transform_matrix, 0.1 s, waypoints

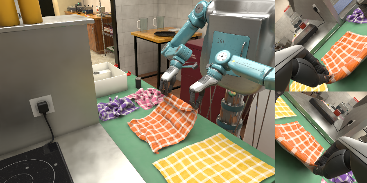R 396 -111 120, 9 1 -100, 99 11 9, 0, tips 14 37 125, 19 51 126, 5 49 124. L 396 82 142, 9 -1 -100, -99 9 -9, 0, tips 14 -38 125, 22 -49 125, 5 -48 125. Base. Camera 1006 643 601, -45 -78 -44, -86 51 -3
right matrix: -0.109 0.990 0.089 0.396 0.994 0.108 0.012 -0.111 0.002 0.090 -0.996 0.120; gripper: 0.000; thumb: 0.014 0.037 0.125; index: 0.019 0.051 0.126; middle: 0.005 0.049 0.124
left matrix: -0.094 -0.991 0.092 0.396 -0.996 0.093 -0.012 0.082 0.004 -0.093 -0.996 0.142; gripper: 0.000; thumb: 0.014 -0.038 0.125; index: 0.022 -0.049 0.125; middle: 0.005 -0.048 0.125
base: 0.000 0.000 0.000

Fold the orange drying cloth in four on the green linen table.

right matrix: -0.108 0.989 0.098 0.394 0.994 0.107 0.016 -0.111 0.006 0.100 -0.995 0.119; thumb: 0.018 0.062 0.115; index: 0.020 0.034 0.119; middle: 0.005 0.044 0.121
left matrix: -0.095 -0.990 0.100 0.393 -0.996 0.094 -0.014 0.082 0.004 -0.101 -0.995 0.140; thumb: 0.017 -0.056 0.118; index: 0.020 -0.037 0.121; middle: 0.004 -0.044 0.123
